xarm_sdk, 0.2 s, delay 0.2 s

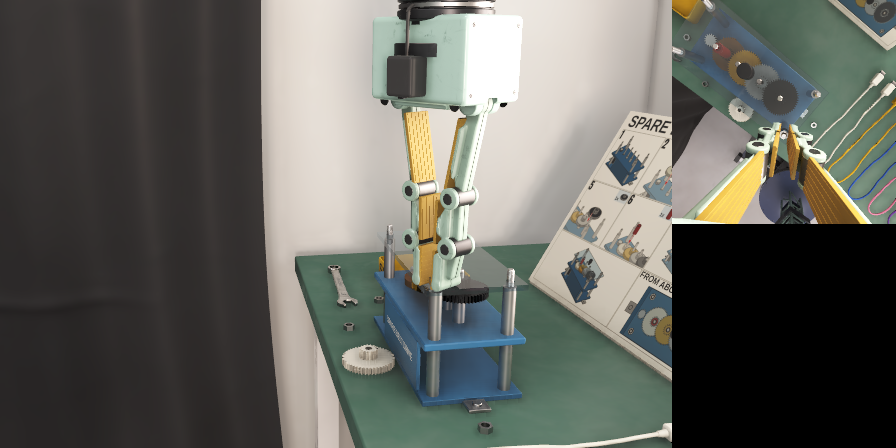R 508 -568 152, 0 0 -100, -87 -50 0, 12. Base. Camera -143 -348 370, 95 -17 -25, -18 -98 0
arm.set_servo_cartesian([508.2, -568.3, 151.8, -180.0, 0.1, -60.1])
arm.set_gripper_position(58)
base.move(0.0, 0.0, 0.0)

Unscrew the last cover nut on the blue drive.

arm.set_servo_cartesian([508.2, -568.3, 151.7, -180.0, -0.2, -21.0])
arm.set_gripper_position(1)
base.move(0.1, 0.0, 0.0)
